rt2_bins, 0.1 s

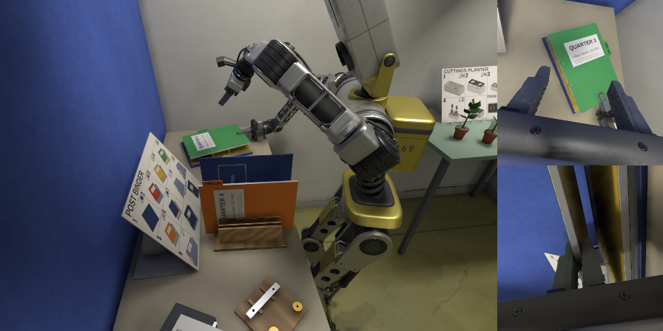R 513 -401 858, 84 54 -4, -3 -2 -100, 7. L 504 -167 1156, 60 -28 -75, -4 -95 31, 70. Base. Camera 220 776 1540, 17 -79 -59, -98 -19 -2

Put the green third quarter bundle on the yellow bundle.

0 128 128 127 126 131 128 255 128 128 128 128 128 128 93 128 128 128
